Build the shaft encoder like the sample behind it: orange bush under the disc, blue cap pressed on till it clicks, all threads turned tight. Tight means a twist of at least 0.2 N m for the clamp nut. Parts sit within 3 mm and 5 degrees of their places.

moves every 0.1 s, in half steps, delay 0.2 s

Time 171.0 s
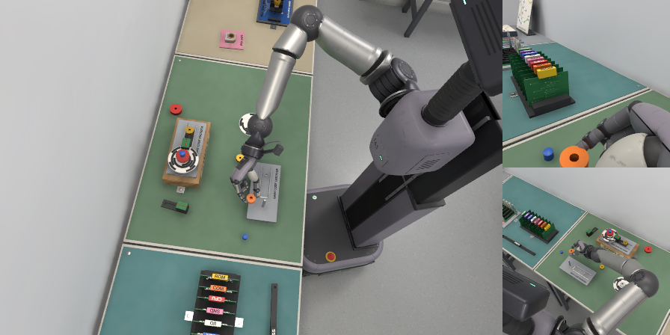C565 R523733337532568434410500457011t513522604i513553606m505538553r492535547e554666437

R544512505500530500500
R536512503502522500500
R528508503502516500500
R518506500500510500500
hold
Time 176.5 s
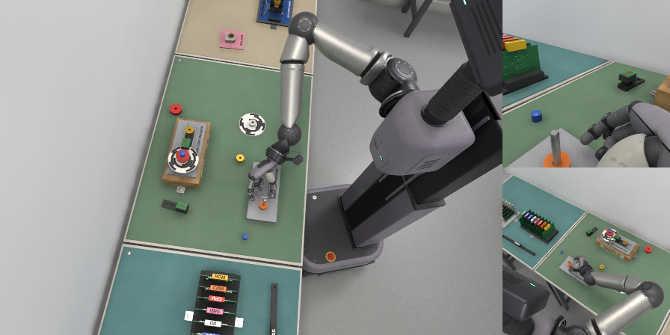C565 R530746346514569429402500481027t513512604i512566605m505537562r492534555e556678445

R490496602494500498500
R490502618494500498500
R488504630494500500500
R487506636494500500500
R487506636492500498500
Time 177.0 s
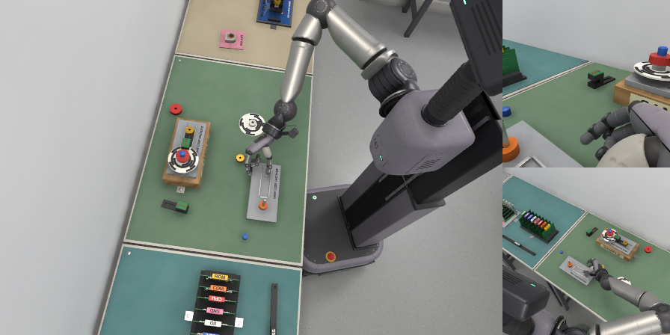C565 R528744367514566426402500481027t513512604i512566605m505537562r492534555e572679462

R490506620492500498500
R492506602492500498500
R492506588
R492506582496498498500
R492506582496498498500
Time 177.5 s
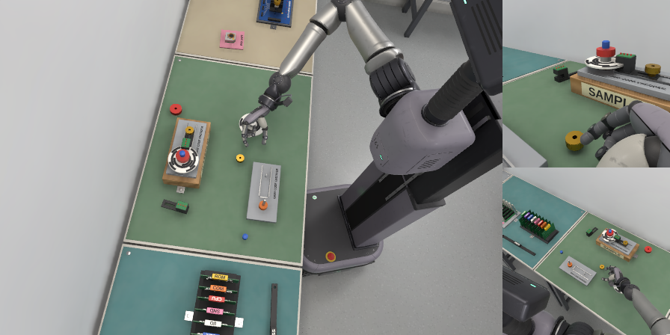C565 R525746391514562423402499481027t513512604i512566605m505537562r492534555e589682473

R492508582494498498500
R492508588
R490508596494500500500
R490508598e492462494
R490508592496502500500e490472494
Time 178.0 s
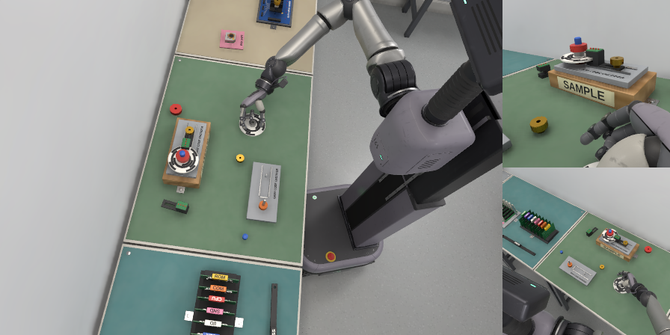C565 R524747408516559421402500480027t513512604i512566605m505537562r492534555e594681474

R493506576e488480494
R493504556498500500500e486488494
R495502538
hold
hold
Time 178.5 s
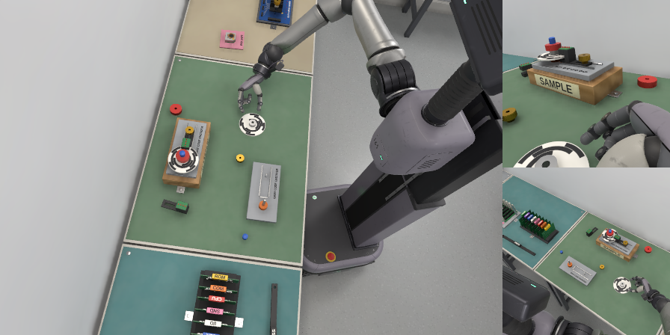C565 R522749423516557420402500480027t513512604i512566605m505537562r492534555e592676473

hold
hold
R502504486
R504510474t500505500i501495500e492502498
R509516460t500501500i500499500e486504496
R509518452e486506496
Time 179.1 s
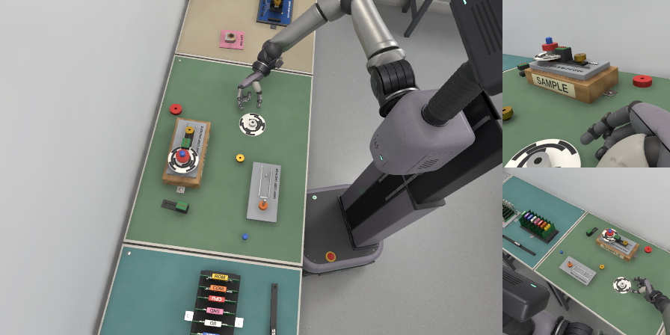C565 R522749423516557420402500480026t513513604i512566605m505537562r492534555e592677473

R509520452e490512498
R509518458e498522502
R509516466e498522502
R506512474e500518502
Re502512502
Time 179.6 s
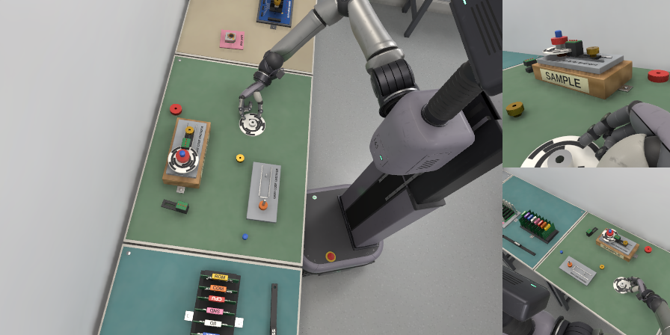C565 R523753415516557420402500480025t513514604i512565605m505537562r492534555e590679472

R502502490
hold
hold
hold
Rt500504500i500496500
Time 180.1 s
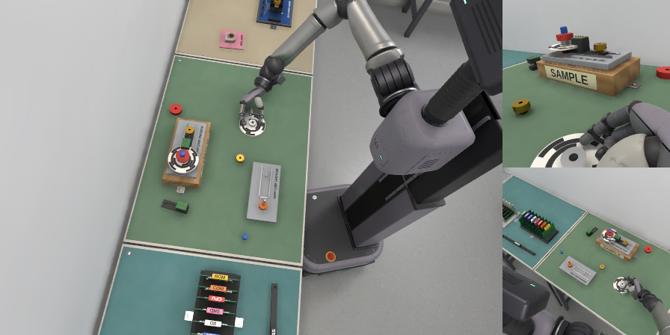C565 R524754413516557420402500480025t513514604i512565605m505537562r492534555e590680473

Ri500495500
Rt500504500i500495500
Rt500504500i500495500
Rt500504500i500496500
Rt500504500i500495500
Rt500504500i500495500
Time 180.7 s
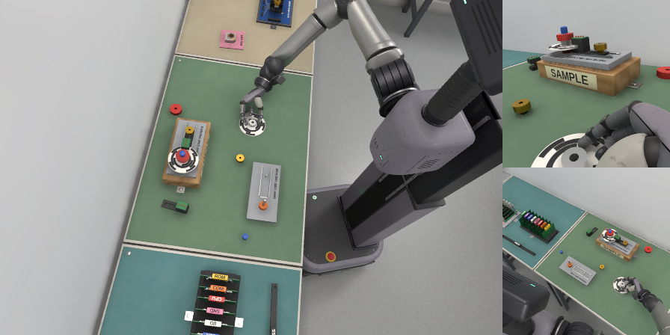C565 R524754413516557420402500480017t513519604i512559605m505537562r492534555e590680473

Rt500504500i501495500
Rt500504500i501495500
Rt500503499i501496499
Rt500509497i501490497m500500498r500500499
Rt501516495i502485494m500500497r500500497
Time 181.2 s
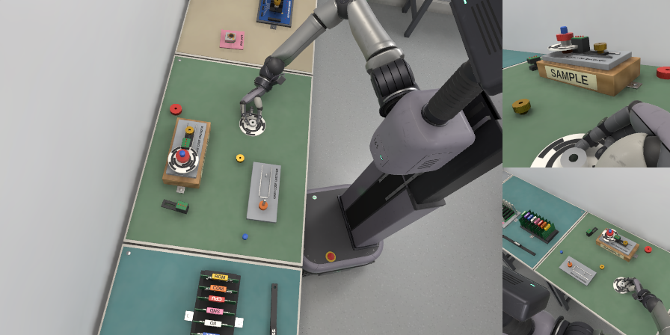C565 R524754413516557420402500480011t513522605i513554606m505537562r492534555e590680473

R500496498t501517495i502485494
R500486498t502517495i503484494m500500497
R500470496r500500498
R502446490m500500497r500500498
R502426484r500500498e494418482
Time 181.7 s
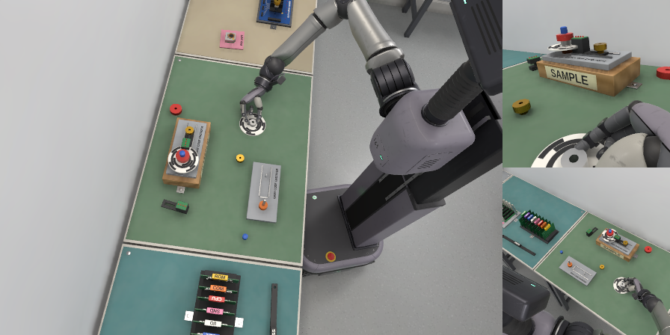C565 R524753412516557420402500480009t512523604i513552605m506537558r492534552e590679472

R504416474e489404472
R505416462m500500498r500500498e489406468
R507428446e495428472
R507442432
R508458420t503517495i502485495m500501498r500501499
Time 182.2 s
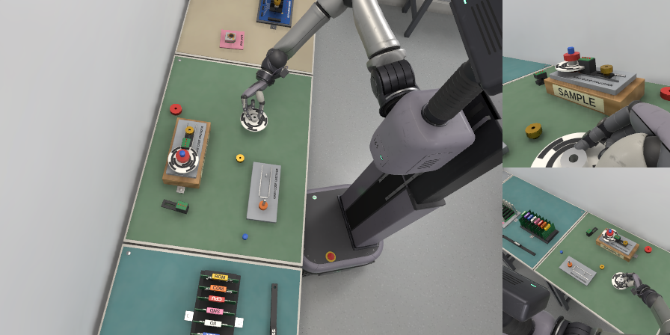C565 R524739408516558420402500480009t513523604i514552605m506537555r492534549e589662468

R510470412
R510484404
R510492400i502484494r500501499
R510496402
R510496408
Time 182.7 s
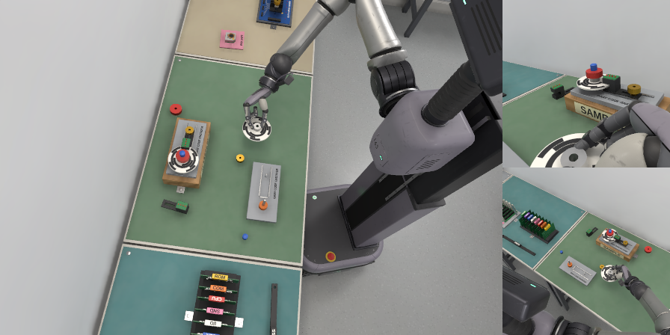C565 R526732392516557420402500480009t513524604i513553605m506538553r492535548e587664468

R510496412500500500500
R510498416
R508498418
R506498420e460554487
R506498416
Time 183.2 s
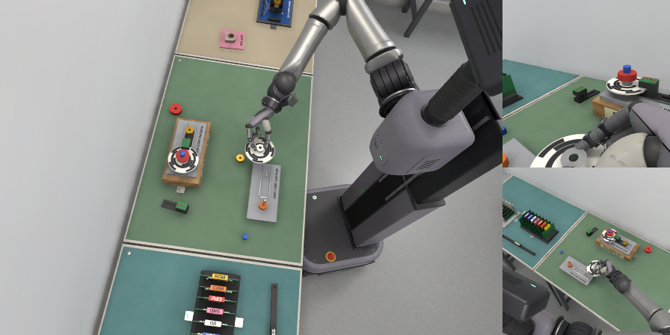C565 R528732374517558420402501480009t514524604i513553605m506538553r492536547e581678468

R508500404
R510502398
R510506404
R510508420
R507510440
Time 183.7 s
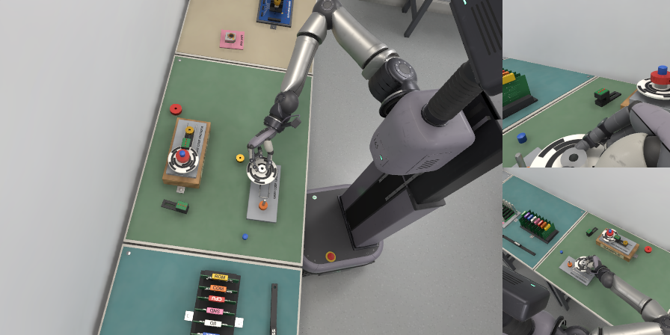C565 R529733356517558420402500480009t514524604i513553605m506538553r492536547e569686461

R505508458
hold
hold
R502500496
hold
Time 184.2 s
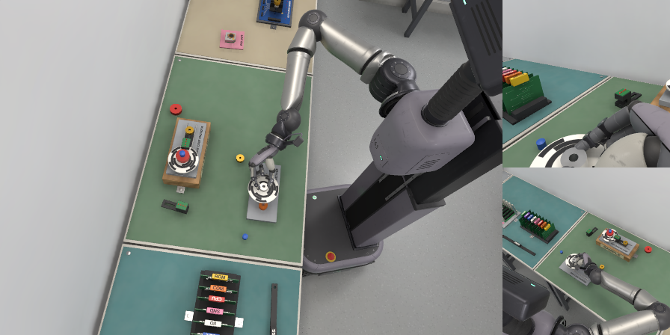C565 R530735346516557420402500480009t514524604i513553605m506538553r492536547e564689455

hold
R504498486
R506498476500500502500
R509500464
R511500460500500504500
R509502466
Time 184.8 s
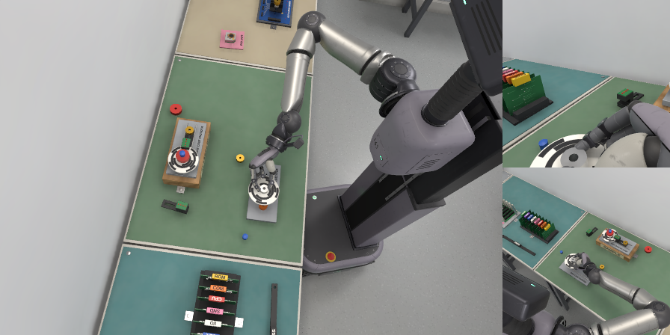C565 R531735344516557420402500480009t514524604i513553605m506538553r492536547e562690453

R508504476
R504508486500500502500
R502510492
R502512496
R502512498500500502500
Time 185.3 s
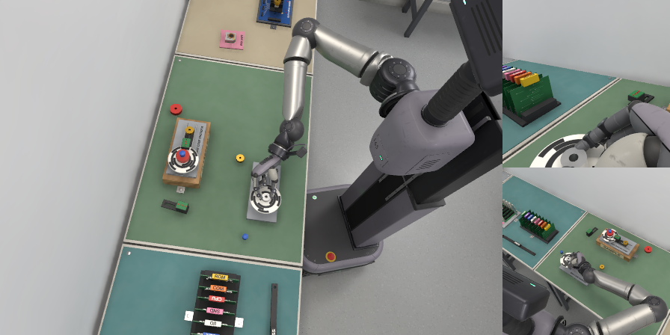C565 R532736339515558420402498480009t514524604i513553605m506538553r492536547e559692450

R502512498
R502514498t501517495
R502520498
R502526498
R502532498
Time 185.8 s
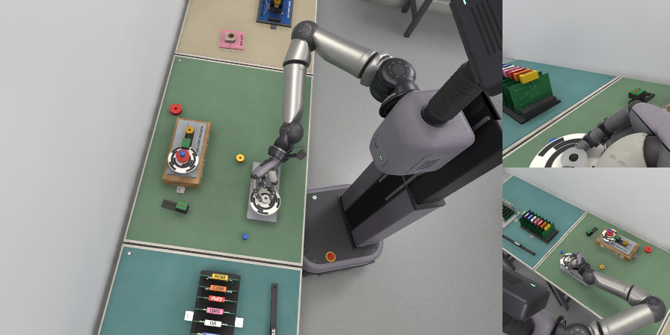C565 R532739339515558420402497480009t514524604i513553605m506538553r492536547e559694450

R502536498
R502534498e506532500
R502530500e506528498
hold
R502510498
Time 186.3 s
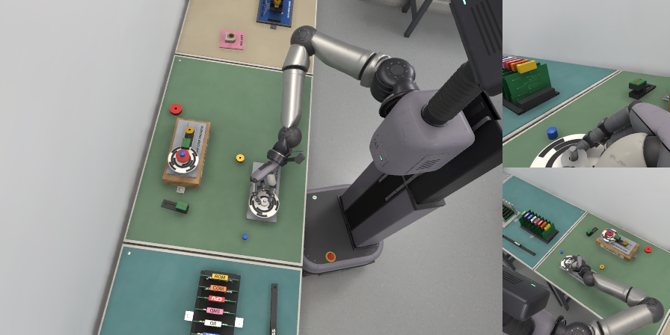C565 R532745339515558420402497480009t513524604i513553605m506538553r492536547e560699449

R502504498
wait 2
Rt500514496i502486495
Rt500506499i501494499
Rt500499500i500501500
Rt500498500i500502500
Rt500497500i500502500
Rt500496500i500503500
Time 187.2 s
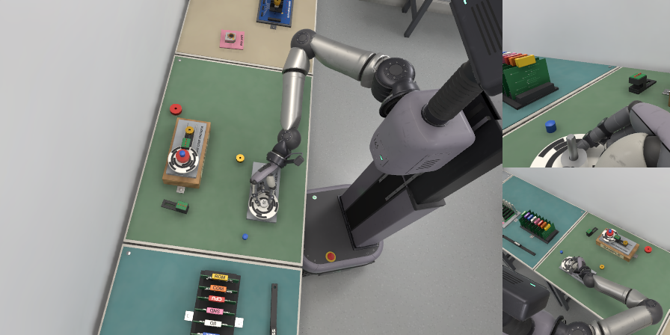C565 R532747339515558420402497480012t513522604i513556605m506538553r492536547e560701449

Rt500490500i500510500m500499503r500499503
Rt500485500i500516500m500498506r500499504
Rm500498506r500499504
Rt499493500m500500505r500499505
Rm500500504r500499504
hold
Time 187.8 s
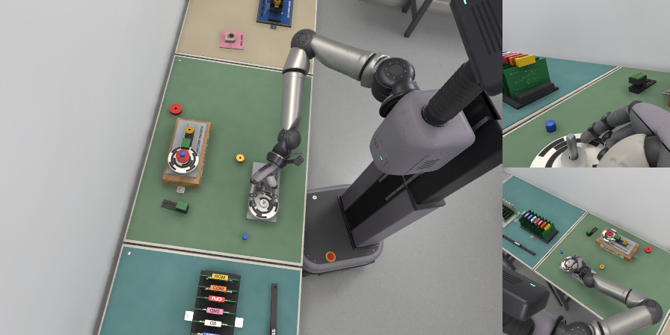C565 R532747339515558420402497480034t513507605i513571606m506536559r492535551e560701449

Rr500500502
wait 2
R500492506
R498482518
R491470538500502500500
R483460554500504500500
